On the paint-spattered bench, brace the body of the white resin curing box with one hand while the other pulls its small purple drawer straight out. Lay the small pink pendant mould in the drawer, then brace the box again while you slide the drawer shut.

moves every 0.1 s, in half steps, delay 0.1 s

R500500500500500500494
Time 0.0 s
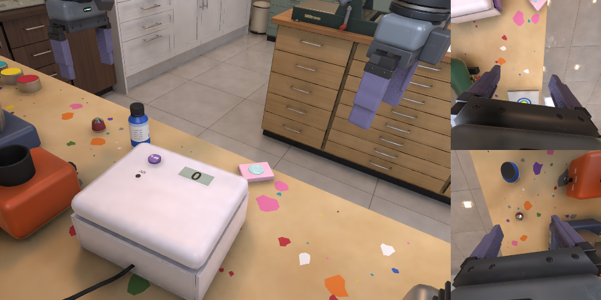C537 R435570406502600495456496410094e492502477 L558554350498600500570502572094e605509428

R505496489495500503500 L495502503497496502500
R514490471491500508482 L488504508490490507497
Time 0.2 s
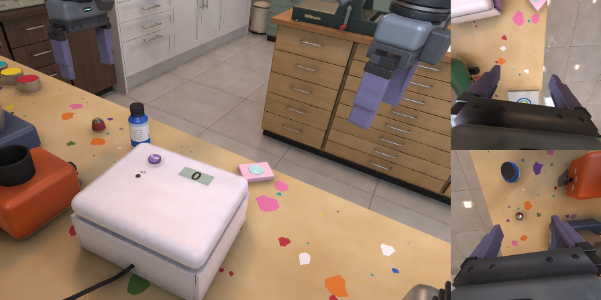C537 R435569405501600493456494410094e493502477 L558554351497600499569503573094e606509429

R526484449483500514500 L482508517483482511500
R534478429476502518470 L473512525478474517496
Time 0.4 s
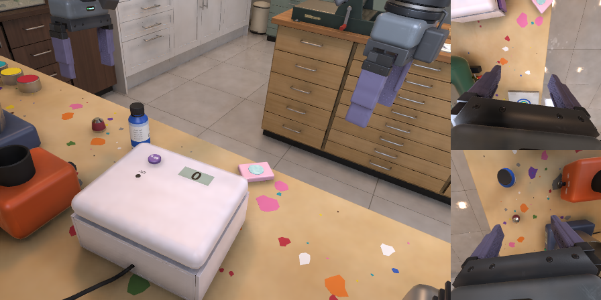C537 R438568399496599487457487411077e495503477 L556555352493599492564510577091e608511432

R544472418473502518500 L466516532477468523500
R548468410474500515485 L460518537482464527497
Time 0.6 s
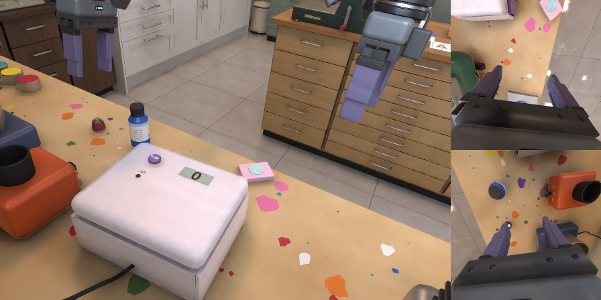C537 R443565390489597478457475413062e500504477 L552557356486598482552522582088e611512439

R551466408473498511500 L456518539490462531500
R551466408474498505500 L454518543498462533500
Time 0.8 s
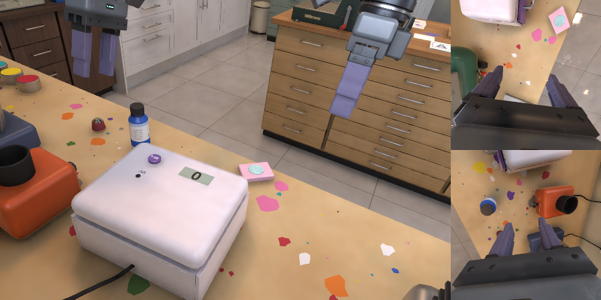C537 R449561380485594468459465416048e504503474 L547559360478595476537531588085e610513448

R538476434482500502500 L467514534501474523500e483496557
R516488470 L486504514499488510500e514502514
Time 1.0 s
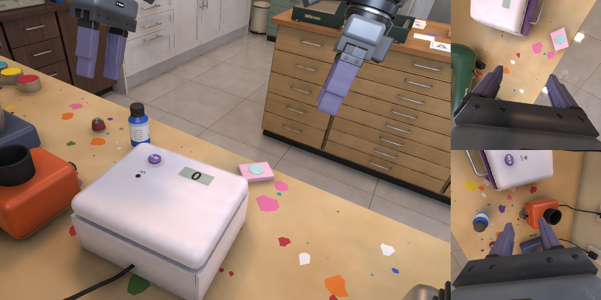C537 R453558372484591461459458419048e506502471 L543560364472592474524533591085e607512455

Le531504489
Le531504482
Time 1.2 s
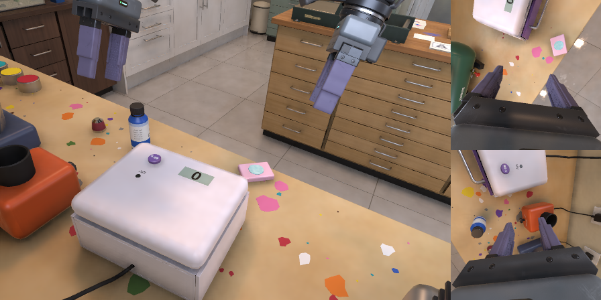C537 R454558371484591461459458419048e507502471 L543560364472592473522534591085e611513453

Le528502481
Le526502478
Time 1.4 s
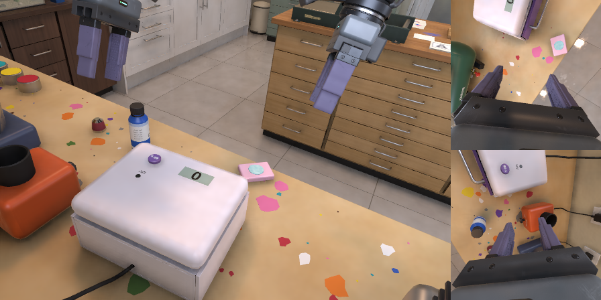C537 R453558371484591461459458419048e507502471 L543560364472592473522534591085e614513451

R509496484496498498486 L493504507503496505497e516502492
R530484448489498495500 L475512527509482518500e486500529
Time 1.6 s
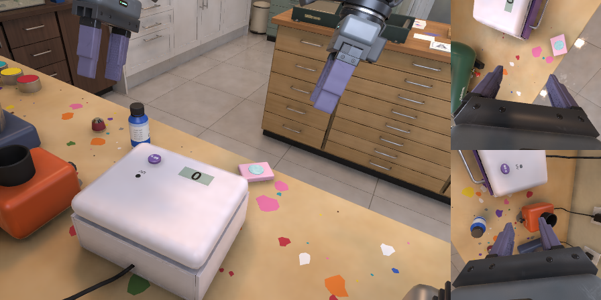C537 R454557370485590460460457419048e507501470 L542561365471592473520534592085e616513449

R540476434485498496500 L468514536513476523500e473496549
R525484462 L481508522507484514500e492498524
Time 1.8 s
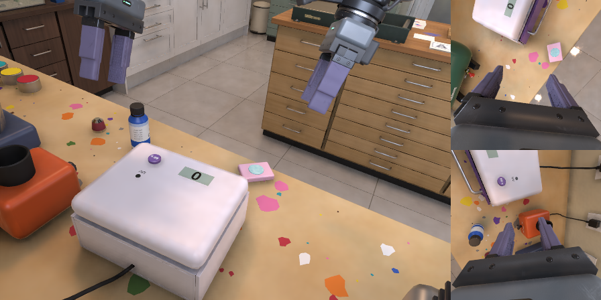C537 R459555362487588455459453421047e509499466 L539562369465590474508530595082e613513455

L496502505e513502494
R507496488496500498486e496498498 L494502506503496505497e508502494
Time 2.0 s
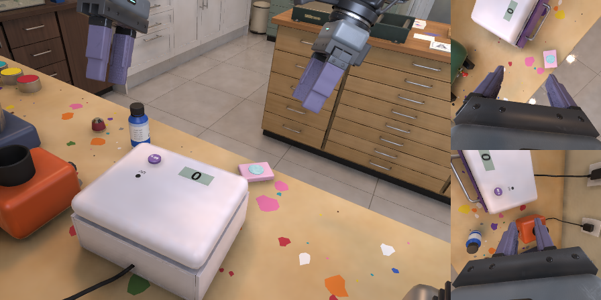C537 R460554361487588454459453422034e509499466 L538563370464590474506530595082e615513454

R527482453490498492500e495486482 L478510524514486514500e473496528
R540476434488496489500e496478469 L470514537522478522500e455492544
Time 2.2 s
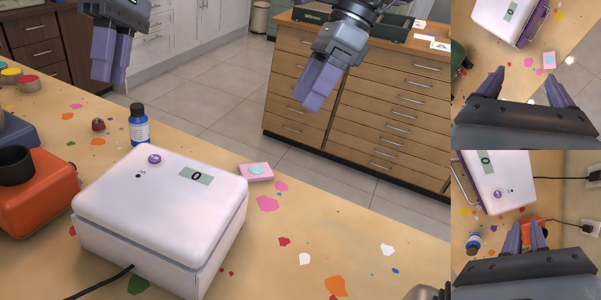C537 R462553357490586451459451423020e509498464 L536563372461589477500525597079e612513457

R528482455491496494500e498486479 L478508524514486514500e483496518
Le519504485
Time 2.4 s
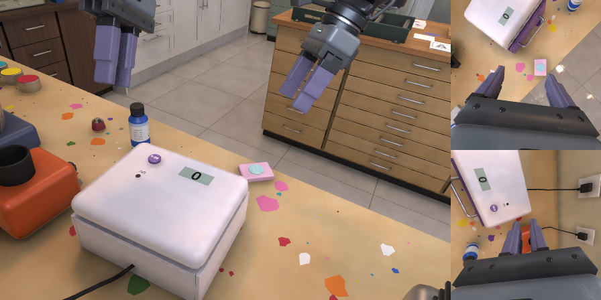C537 R466550351493585448458450424020e508496462 L533565375457588480492519598079e610512459

R503502501499500498500 Le532506472
R504498495499500498489 L497500502501498502497e523502477
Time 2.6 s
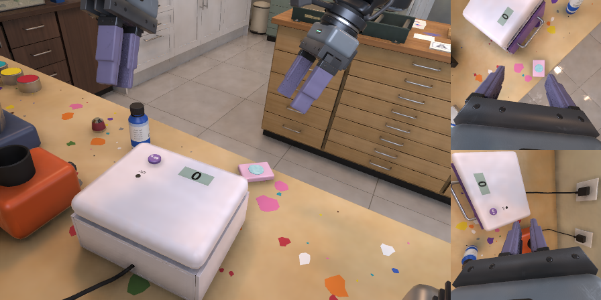C537 R466551351493585447458450424020e509496462 L533564375457588479492519598079e613513456

R523486463493498493500e492484481 L485508520514490510500e483496514
R540476434488496486500e487470466 L475512534523482516500
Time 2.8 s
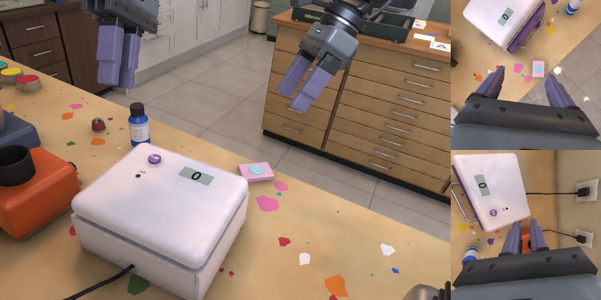C537 R469549348495584445457449425016e508494460 L532565377454587482488514598079e612512457

R528480452491496489500e491476472 L478508524518486512500e470496523
Le504502492
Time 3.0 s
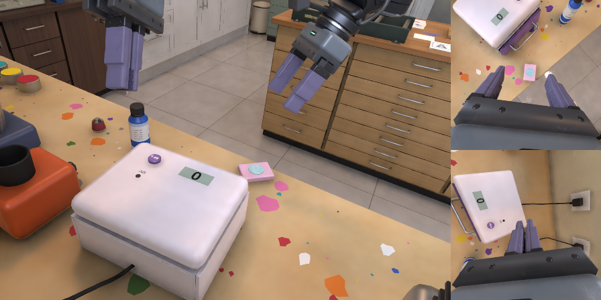C537 R472547342500582442456448427008e507491456 L529566380451586485482506598076e608512460

R505500497499500498492 L502502499e519504482
R511496483498500497500 L494504509505498504500e497500502
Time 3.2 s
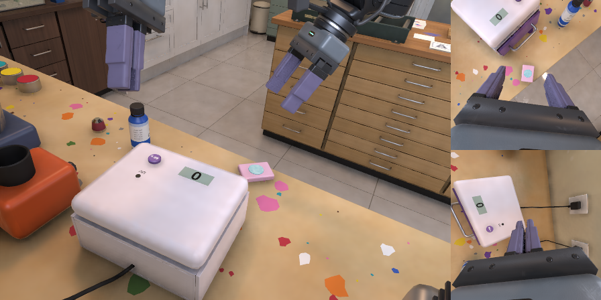C537 R472547341500581442456448427000e507491456 L530566380451586485481506598076e611512458

R519488468496498493500 L487504516510492508500e475494519
R517488474496498493500 L489504512509494506500
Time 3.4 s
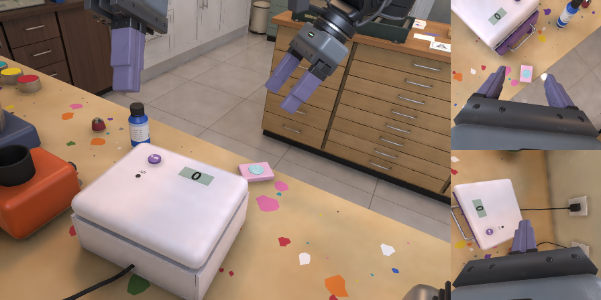C537 R475546338503580441455448427000e507489454 L528567382449585487479502598076e608512460

hold
hold
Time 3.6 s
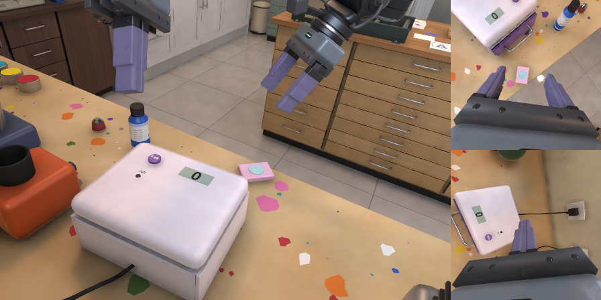C537 R475545337504580440455448428000e507488453 L528567382448585488478500597076e607512460

hold
hold
R500506500e492510503 L500506500e500508500
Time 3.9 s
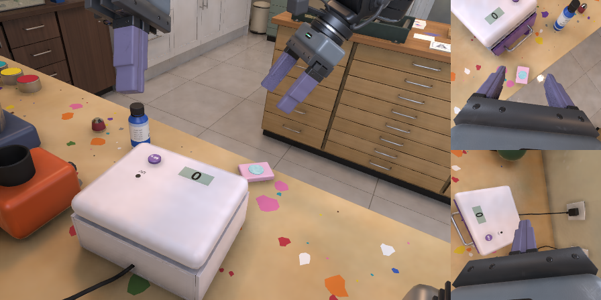C537 R475545337504580440455448428000e507488453 L528567382448585488478500598076e607512460

R500520500e492522503 L500518500e500520500
R498534501e498534501 L501532502e500534500
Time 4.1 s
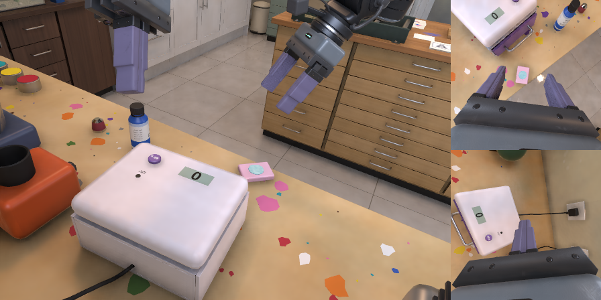C537 R475546337504580440455448428000e506490453 L528568382448585488478500598076e607513460

R500542500e500540500 L501544502e502540499
R500552500e497540499 L500554500e503542498
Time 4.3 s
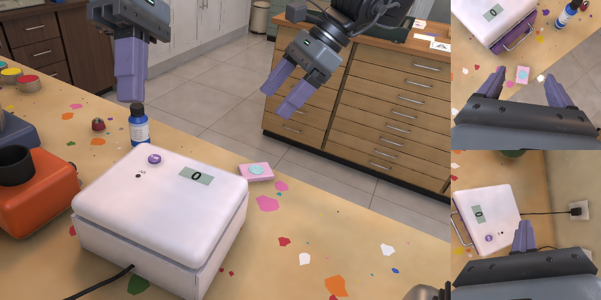C537 R475551337504580440455448428000e506495453 L528572382448585488478500598076e607518460

R500548500e497540499 L500548500e501540497
R500544500e500540500 L500542500e500540500
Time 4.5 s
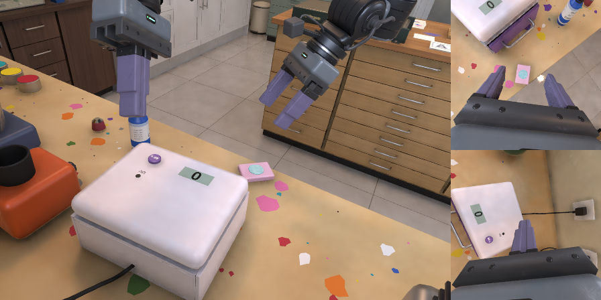C537 R475557337504580440455448428000e505499453 L528579382448585488478500598076e607523460

R500540500e502540499 L500540500e500540500
R500540500e500540500 L500540500e500540500
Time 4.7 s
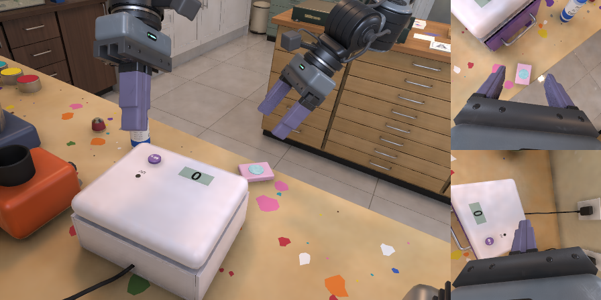C537 R475561337504580440455448428000e505503453 L528583382448585488478500598076e607527460

R500538500e500540500 L500538500e500540500
R500540500e500540500 L500538500e500540500
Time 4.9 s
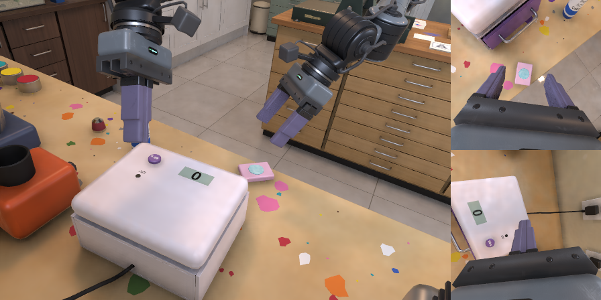C537 R475566337504580440455448428000e505508453 L528588382448585488478500598076e607531460

R500538500e500540500 L500540500e500540500
R500538500e500540500 L500538500e498540501
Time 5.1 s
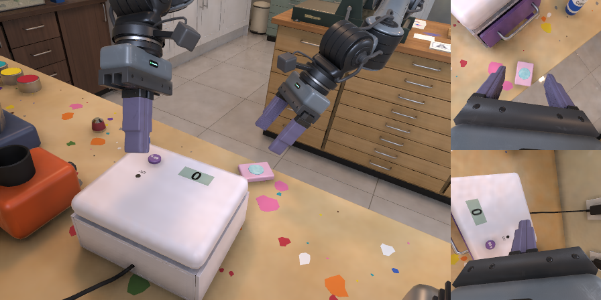C537 R475570337504580440455448428000e505512453 L528592382448585488478500598076e607536460

R500536500e500540500 L500536500e498540501
R500530500e503542501 L500530500e497540502
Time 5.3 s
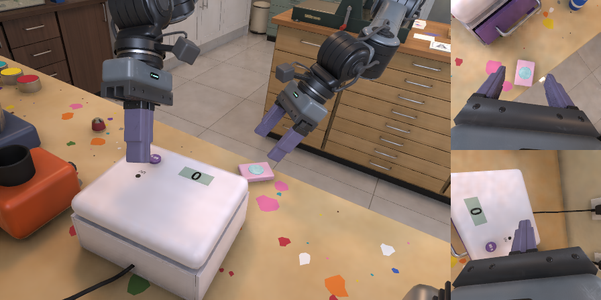C537 R475574337504580440455448428000e505517453 L528596382448585488478500598076e607540460

R500518500e503532501 L500518500e497530502
hold
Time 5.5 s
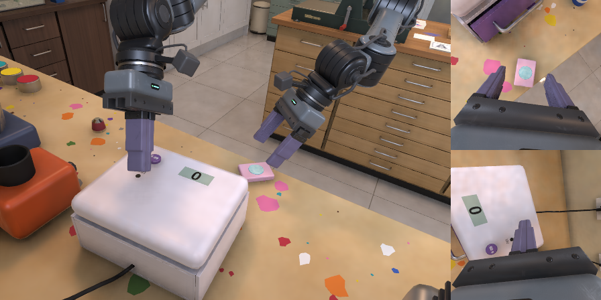C537 R475577337504580440455448428000e506521453 L528599382448585488478500598076e607544460

hold
hold
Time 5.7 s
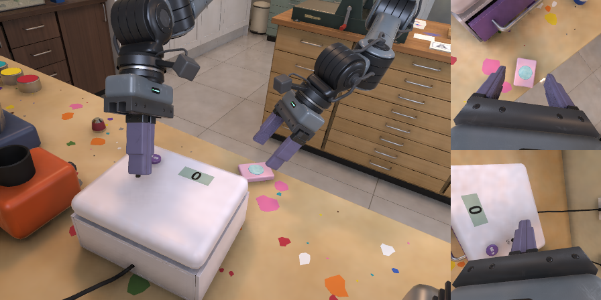C537 R475578337504580440455448428000e506521453 L528599382448585488478500597076e607544460

hold
hold
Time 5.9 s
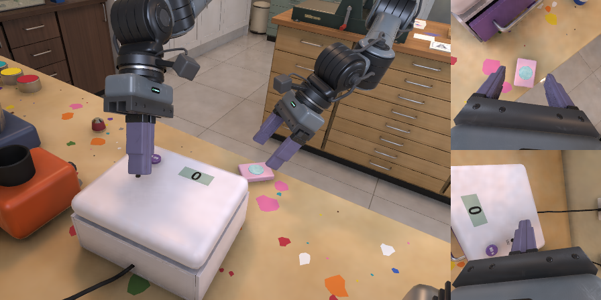C537 R475578337504580440455448428000e506521453 L528599382448585488478500598076e607544460

R500510500 L500502500
R500530500
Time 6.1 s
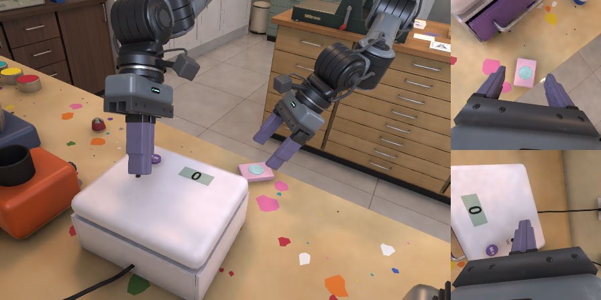C537 R475578337504580440455448428000e506521453 L528599382448585488478500598076e607544460

R500540500
R500536500
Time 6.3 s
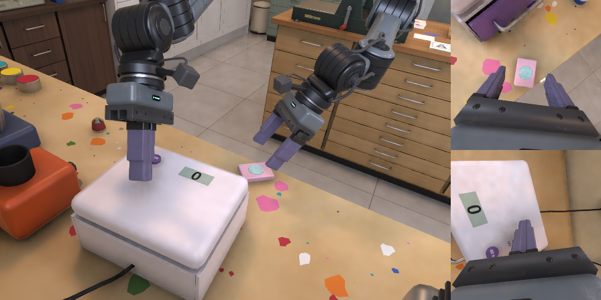C537 R475583337504580440455448428000e504520452 L528599382448585488478500598076e607544460

R500524500
R499516503501500502500
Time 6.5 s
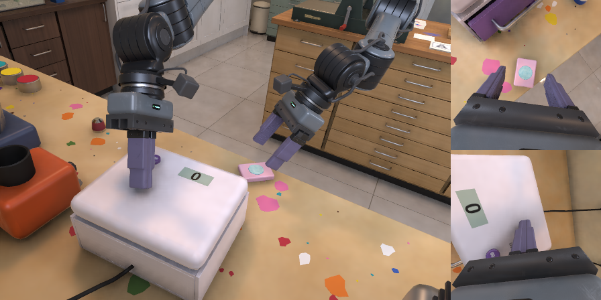C537 R475584336504579439455447428000e504519452 L527599382448585488478500598076e607544460

hold
hold
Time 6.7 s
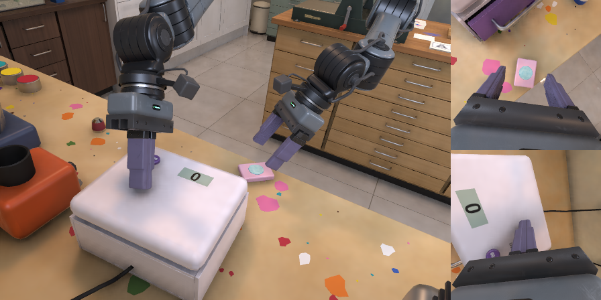C537 R475584336503579439456447428000e504519452 L528600382448585488478500598076e607544460

hold
L496514501500500500497
L490530499500500500494
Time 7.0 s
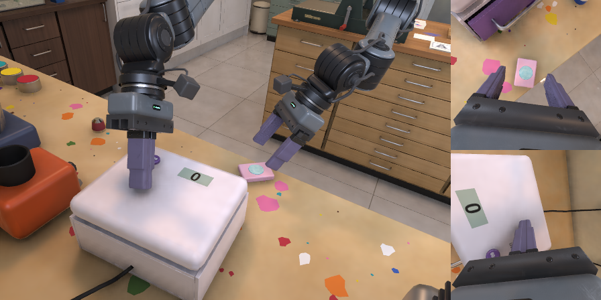C537 R475584336503579439456447428000e504519452 L527600382448585488478500598076e607544460

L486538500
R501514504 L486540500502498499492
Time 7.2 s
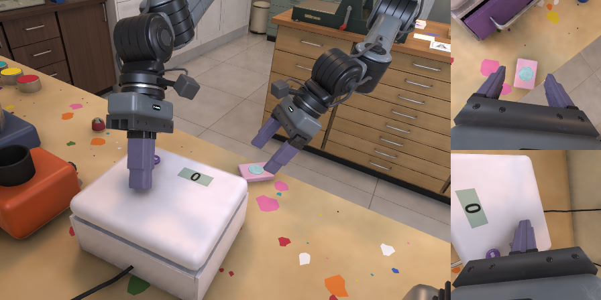C537 R475584336503579439456447428000e504519452 L526604382448585488478500598073e607544458

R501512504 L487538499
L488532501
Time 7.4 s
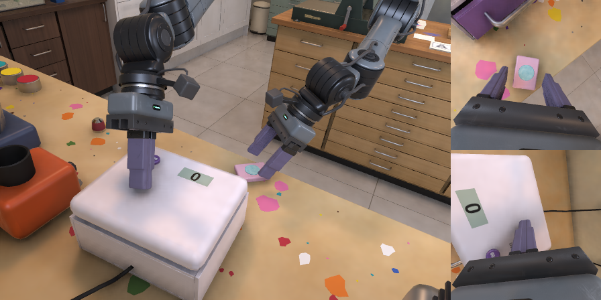C537 R475584336503580439456447428000e504519452 L524608381449585488477500597068e607545456

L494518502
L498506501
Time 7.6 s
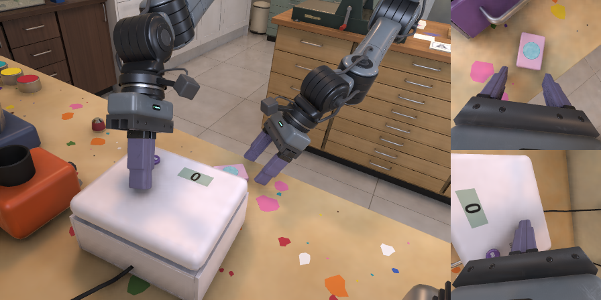C537 R475584336503580439455447428000e504519452 L523612382449585488477499597068e607545455

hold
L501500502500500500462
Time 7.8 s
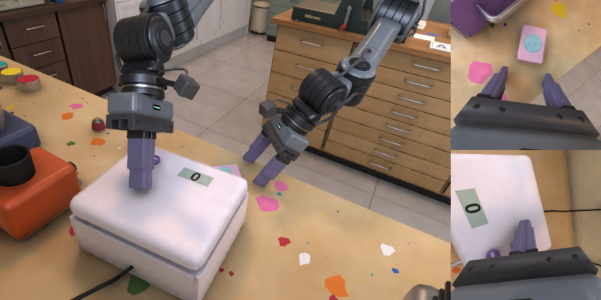C537 R475584336503580439455447428000e504519452 L523612381449585488477500597068e607545455

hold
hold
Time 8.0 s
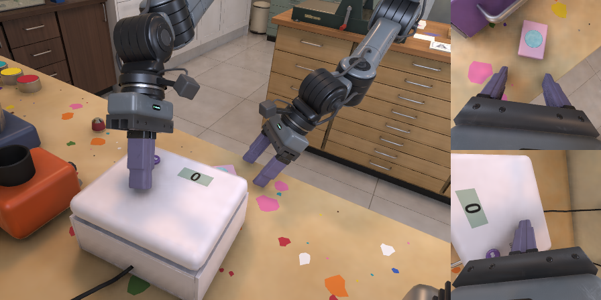C537 R475584336503580439456447428000e504519452 L523612381449585488477500597068e607545455

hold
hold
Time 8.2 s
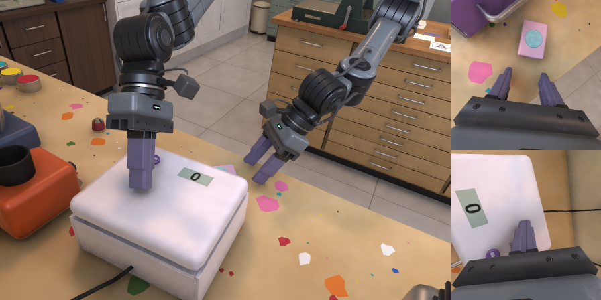C537 R475584336503580439456447428000e504519452 L523612381449585488477500597039e607545455

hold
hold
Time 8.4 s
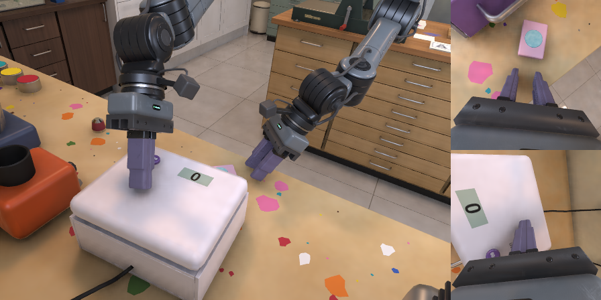C537 R475584336503580439456447428000e504519452 L523612381449585488477500597030e607545455

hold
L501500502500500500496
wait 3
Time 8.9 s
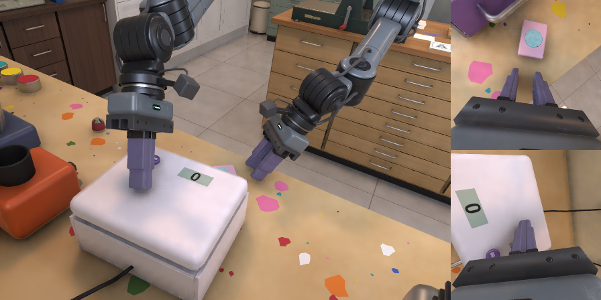C537 R475584336503580439456447428000e504519452 L523612381449585488477500597026e607545455

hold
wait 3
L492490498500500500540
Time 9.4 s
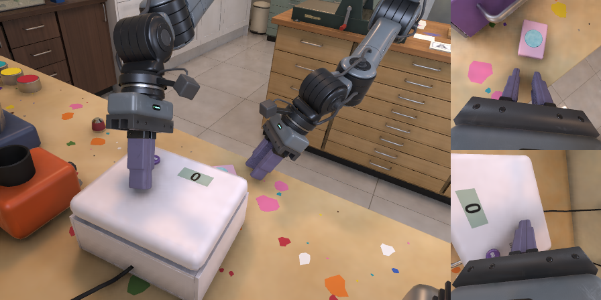C537 R475584336503580439456447428000e504519452 L523612381449585488477500597026e607545455

L483480497e494500492
L471476496e490500485
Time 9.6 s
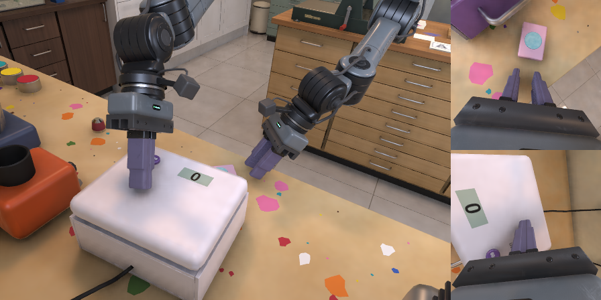C537 R475584336503580439456447428000e504519452 L521609381449585488477500597026e606544454

L462482494
L455492494
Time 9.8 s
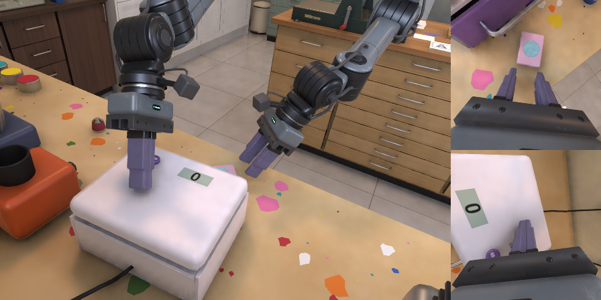C537 R475584336503580439455447428000e504519452 L517607380449585488477500597052e604544452

L455502494
L462512494
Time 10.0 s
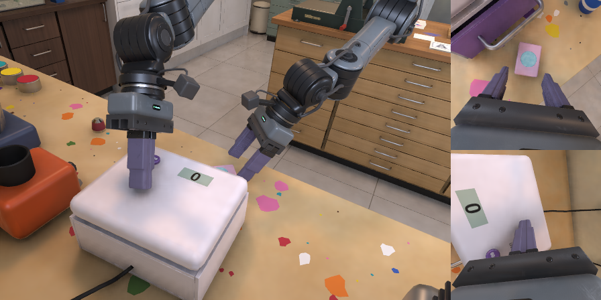C537 R475584336503580439455447428000e504519452 L512607379449585488477500597066e601544450

L471518496
L481520496
